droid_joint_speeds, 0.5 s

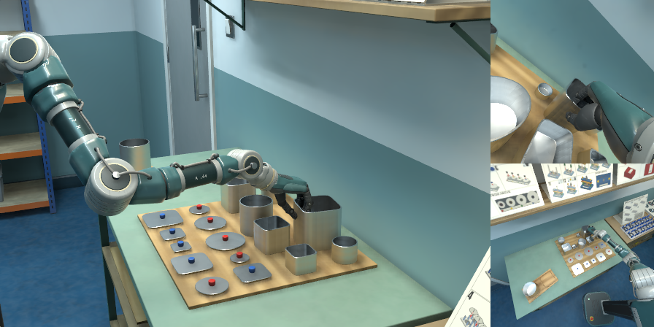R joints -34 31 61 83 33 -39 14, 167 -754 913, 12 -23 -97, 44 -86 26, 0, tips 15 42 123, 21 56 125, 4 53 125, -13 51 122, -27 52 109. Torso joints 826. Base. Camera -1221 -682 1510, 95 4 -32, 3 -100 -2

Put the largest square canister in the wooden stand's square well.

[-0.02, 0.00, 0.02, 0.04, 0.01, -0.03, 0.01, 1.00, 0.000, 0.004, -0.002, -0.001, -0.004, -0.002, 0.001, -0.002, -0.001, 0.002, -0.009, -0.004, 0.000, 0.000, 0.000, 0.000, 0.000, 0.000, 0.000]
